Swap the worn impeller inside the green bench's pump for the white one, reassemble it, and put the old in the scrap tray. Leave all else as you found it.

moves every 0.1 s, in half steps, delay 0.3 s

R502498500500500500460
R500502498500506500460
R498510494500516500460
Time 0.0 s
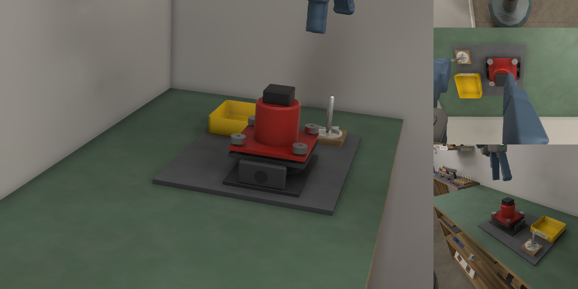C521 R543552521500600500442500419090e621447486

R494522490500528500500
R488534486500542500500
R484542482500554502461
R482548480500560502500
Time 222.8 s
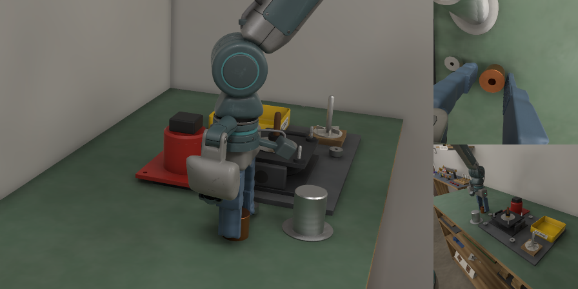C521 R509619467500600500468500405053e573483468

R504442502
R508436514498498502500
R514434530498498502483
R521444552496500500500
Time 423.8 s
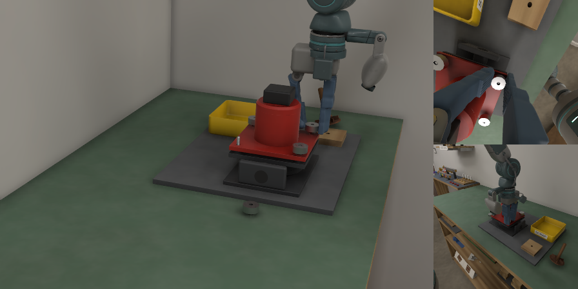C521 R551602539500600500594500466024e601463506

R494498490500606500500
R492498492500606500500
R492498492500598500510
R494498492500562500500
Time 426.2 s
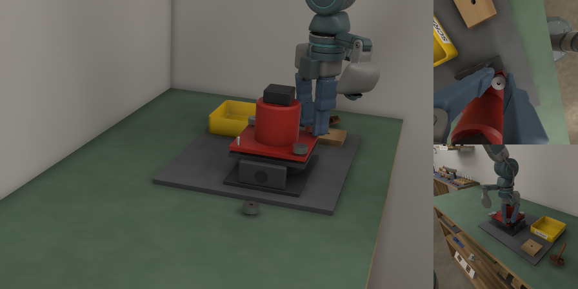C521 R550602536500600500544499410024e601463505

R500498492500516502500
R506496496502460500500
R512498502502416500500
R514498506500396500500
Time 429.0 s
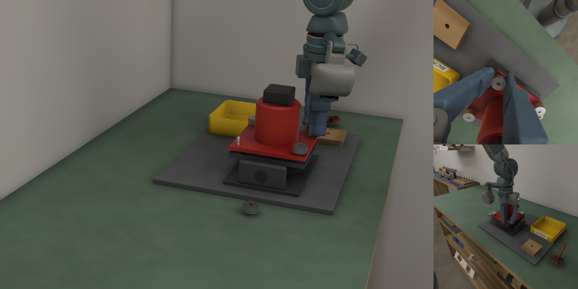C521 R549603535500600500497500400024e600463505

R512498502500416500500
R514498508500396500500
R514498508500394500500
R512498510500394500500
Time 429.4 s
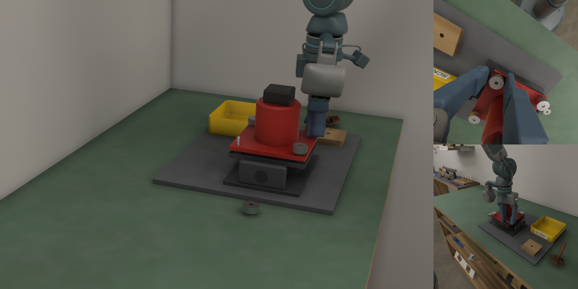C521 R549603534500600500499500400034e600463504

R510498512500394500500
R506496514500394500500
R502498512500402500466
R500498508500438500500
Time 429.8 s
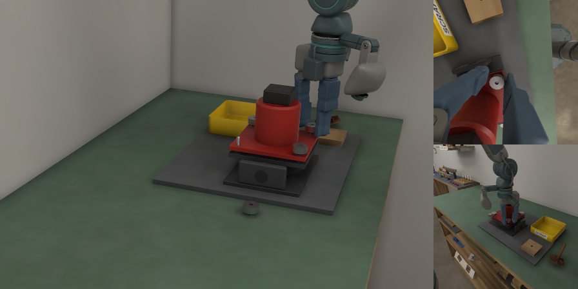C521 R551603536500600500570500429034e601463505

R498498504500484500500
R500498494500540500500
R500498490502584500500
R498498488502602500500
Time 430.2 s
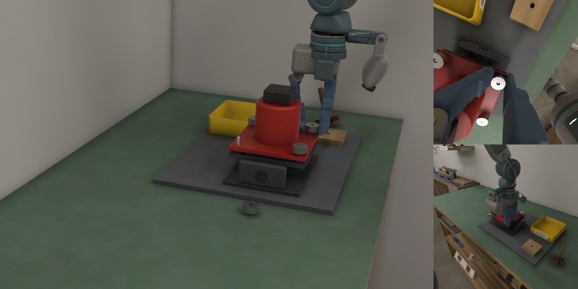C521 R551603539500600500597500478024e601463506

R498498488500606502500
R496498488500606502500
R494498490500606502500
R492498492500606502500
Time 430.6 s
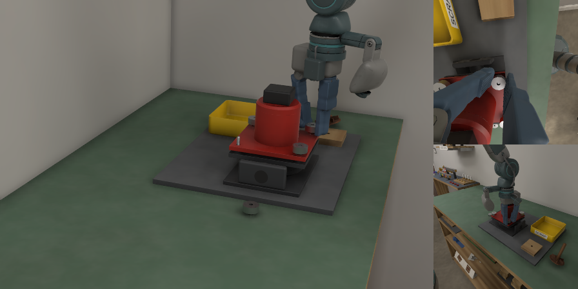C521 R551603537501600500568500427024e601463506

R492498494500600500510
R494498492502562500500
R500498492502516502500
R506496496500460502500
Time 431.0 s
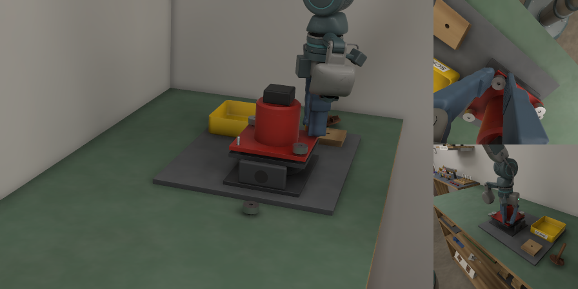C521 R549603535500600500497500400024e600463505

R512496502500416500500
R514498506500396500500
R514498508500394500500
R512498512500394500500
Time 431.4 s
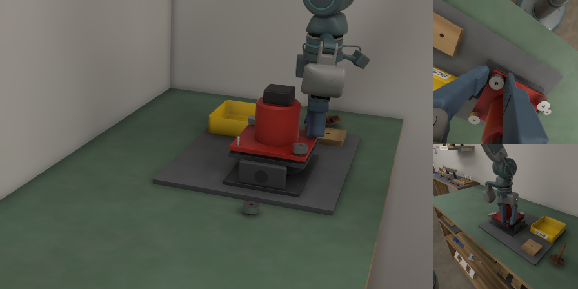C521 R549602534500600500499500400034e600463504

R510498512500394500500
R506498514500394500500
R502498512500402500466
R498498508500438500500
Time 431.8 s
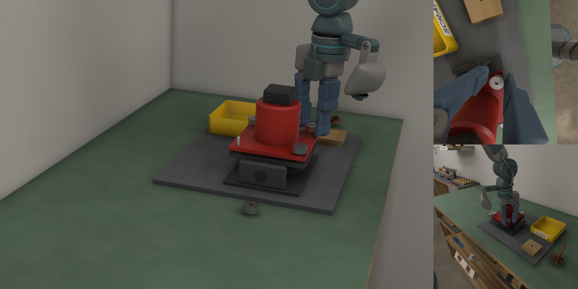C521 R551603537500600500570500429034e601463505

R496498502500484500500
R500498496500540500500
R500498490502584500500
R500498488502602500500
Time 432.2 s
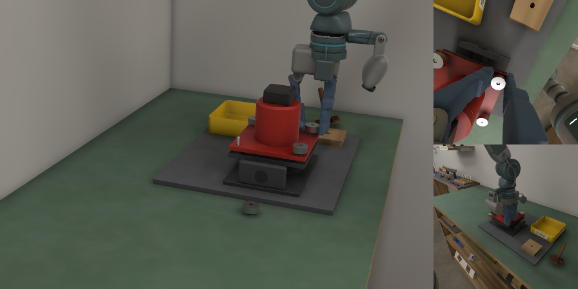C521 R551603539500600500597500477024e601463506

R498498488500606502500
R496498488500606502500
R494498490500606502500
R492498492500606502500
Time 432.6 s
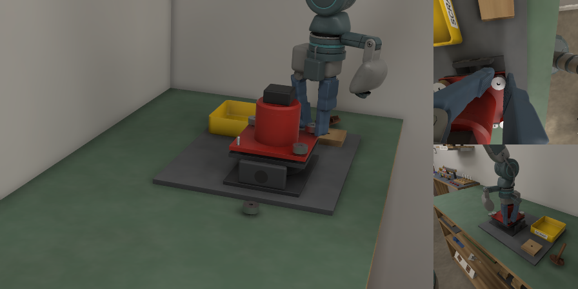C521 R551603537501600500568500427024e601463506

R492496494502598502510
R494496492502562502500
R500496492500516502500
R506498496500460500500
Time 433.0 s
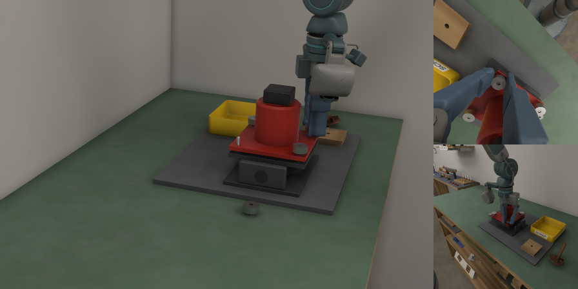C521 R549603535500600500497500400024e600464505

R512498502500416500500
R514498506500398500500
R514498510500394500500
R512498512500394500500
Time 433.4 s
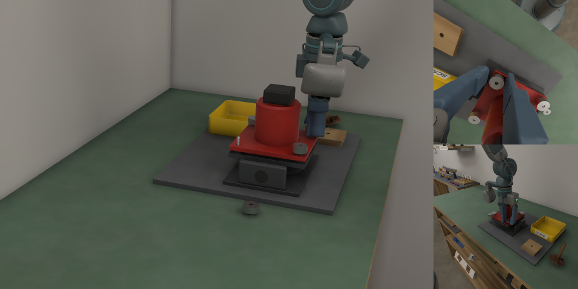C521 R549603534500600500499500400034e600463504

R510498512500394500500
R506498512500394500500
R502496512500400500466
R498496508500438500500
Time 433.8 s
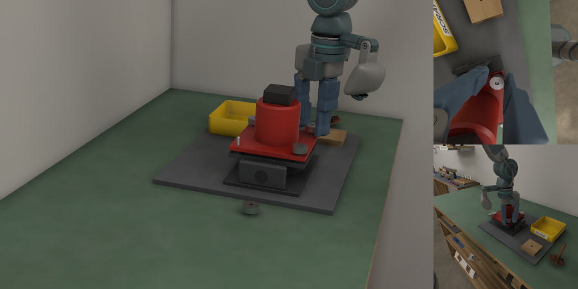C521 R551603537500600500570500429034e601463505

R496498502500484500500
R500500494500540500500
R500500490502584502500
R498500488502604502500
